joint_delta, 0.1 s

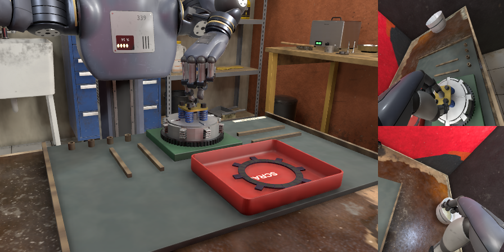R joints 111 70 -72 117 -102 106 -117, 461 -345 297, 0 0 -100, 92 -39 0, 96, tips 15 -12 123, 21 106 124, 4 106 125, -13 107 122, -28 104 102. L joints 141 28 -145 125 109 -13 14, 432 59 114, 0 0 -100, -50 87 0, 6, tips 15 -32 125, 16 -62 125, 6 -44 74, -10 -41 66, -21 -39 59. Torso joints 519. Camera 1061 -232 268, -87 38 -31, 40 92 2

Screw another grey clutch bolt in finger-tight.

R500499500500500500501500 L528467477521303511783499i500500500m500500500r500500499l500500499
